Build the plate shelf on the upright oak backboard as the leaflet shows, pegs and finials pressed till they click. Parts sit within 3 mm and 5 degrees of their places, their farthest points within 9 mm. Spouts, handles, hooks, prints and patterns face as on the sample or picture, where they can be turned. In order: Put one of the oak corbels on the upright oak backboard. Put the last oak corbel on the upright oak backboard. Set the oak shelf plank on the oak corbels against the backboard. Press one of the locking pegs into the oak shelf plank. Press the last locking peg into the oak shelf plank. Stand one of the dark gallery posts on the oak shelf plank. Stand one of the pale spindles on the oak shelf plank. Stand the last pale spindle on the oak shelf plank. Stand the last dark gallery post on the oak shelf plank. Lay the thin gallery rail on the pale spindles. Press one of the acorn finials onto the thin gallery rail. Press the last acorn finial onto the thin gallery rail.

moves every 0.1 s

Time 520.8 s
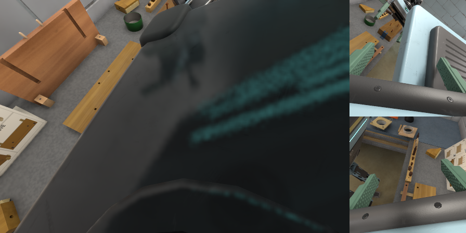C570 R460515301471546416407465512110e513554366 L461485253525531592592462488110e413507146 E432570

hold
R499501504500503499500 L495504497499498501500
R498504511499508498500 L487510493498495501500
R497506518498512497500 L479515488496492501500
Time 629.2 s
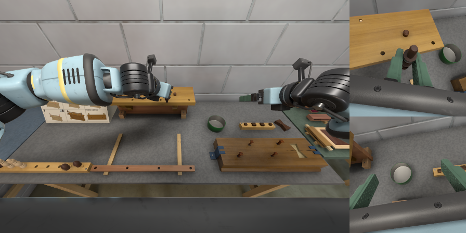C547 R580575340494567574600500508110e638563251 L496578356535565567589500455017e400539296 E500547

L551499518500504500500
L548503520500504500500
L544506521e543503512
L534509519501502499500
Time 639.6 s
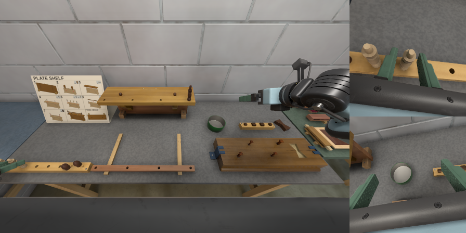C547 R580576341494567574600500508110e638563251 L327631301508564576599500490035e359567198 E500547

hold
L500500500500500500472
hold
hold
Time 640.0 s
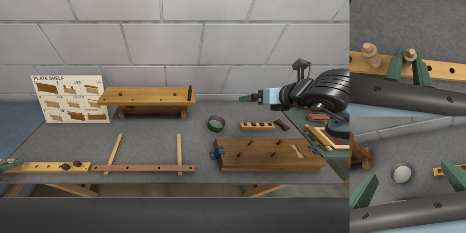C547 R580576341494567574600500508110e638563251 L327631301508564576599500490018e359567198 E500547

hold
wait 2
L500486500e500496496
L500471500e500487491
L503459500499500500500e498482490
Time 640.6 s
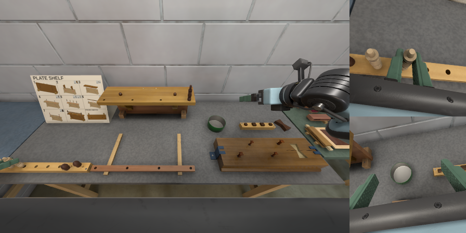C547 R580576340494567574600500508110e638563251 L327625301508564576599500490017e359565196 E500547

L508456503e499480492
L522466509497501500500e498479496
L537476515494502501500e496477502
L546485519493502501500e494478510
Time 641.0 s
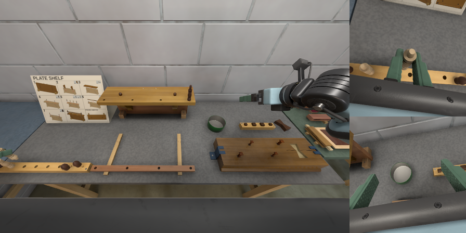C547 R580576340494567574600500508110e638564251 L334611304508567574599500489017e358555194 E500547

L550485521494502500500e494481513
L551489520494502500500e494487516
L551489520495502500500e494492520
L550486521497502500500e494494521
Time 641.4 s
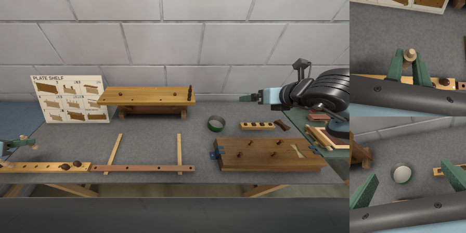C547 R580575341494567574600500508110e638563251 L358605313509574566599501485017e356549201 E500547

L550488521498502500500e495499524
L550487521500502499500
L551487521502502499500
L551483522503502499500
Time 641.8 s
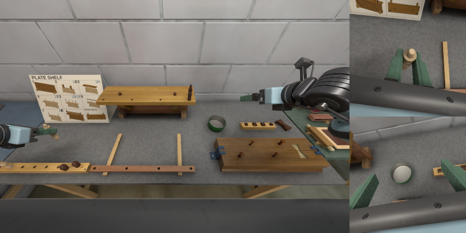C547 R580574339494567574600500508110e638563251 L380598321512574566598500482017e354547210 E500547

L550488522502502499500
L551487522503502499500
L551486522503502499500
L551486522503502499500e503494545
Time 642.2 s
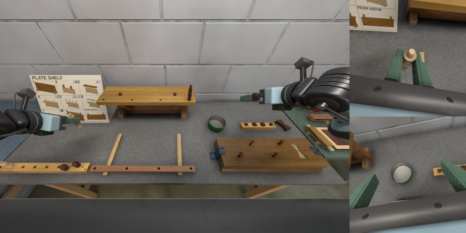C547 R580575339494567574600500508110e638563251 L402592330515571568598500479017e353547227 E500547

L550486522503502499500e507492548
L550486521503502499500
L551489521502502500500
L551485522503502500500
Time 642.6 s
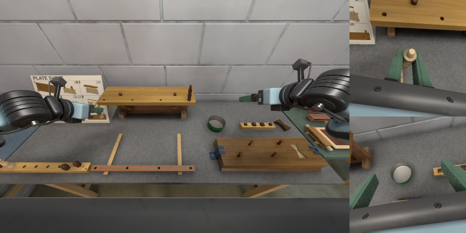C547 R580576340494567574600500508110e638563251 L423588340517568571597500476017e357545248 E500547

L551486522503502499500
L550486521503502499500e526492548
L550487521502502499500e528491546
L551488521502502499500e532492545
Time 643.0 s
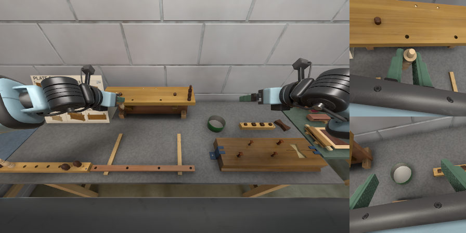C547 R580575340494567574600500508110e638563251 L445582349520566573596500474017e368542269 E500547

L551492522502502500500e535495543
L552492522502502500500e538496540
L552497521501502500500e541497537
L548502522500502500500e541500533
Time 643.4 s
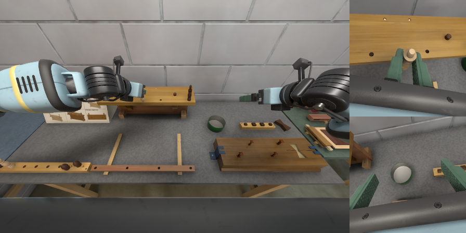C547 R580575340494567574600500508110e638563251 L467579358522564573596500471017e384540287 E500547

L544505523e540502528
L534509521e533505521
L524509518501501499500e524505514
L511508510e512505507
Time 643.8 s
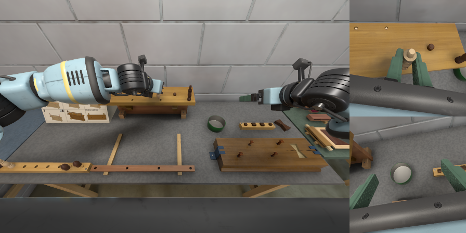C547 R580575340494567574600500508110e638564251 L482582366523564573595500470017e399541296 E500547

L503502504
hold
hold
L500505498500499501500
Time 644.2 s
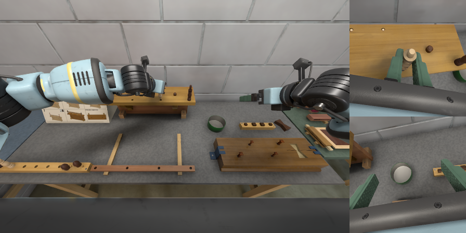C547 R580575340494567574600500508110e638563251 L484583368524564573595499469017e400542297 E500547

L500510497
L500513498
L500513500
L500514500499500501500
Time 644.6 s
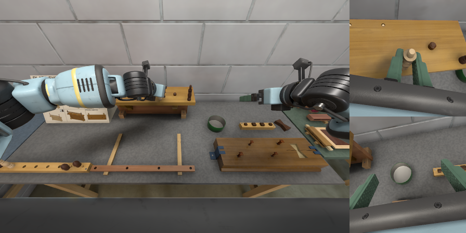C547 R580575340494567574600500508110e638563251 L484587367523563574595500470017e400544297 E500547

L500515500498500501500
L500512500
hold
L499511500497500501500
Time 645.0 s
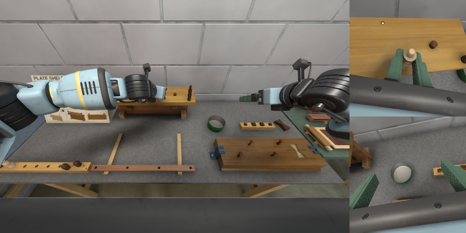C547 R580575340494567574600500508110e638563252 L484589368523563574595500470017e401546298 E500547

hold
hold
L500507500498500501500
L500503500499500501518
hold
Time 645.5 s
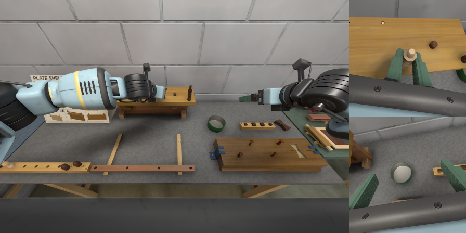C547 R580576340494567574600500508110e638563251 L484589368523563574595500470018e400545297 E500547

L499502500
hold
L500497498
L498491492
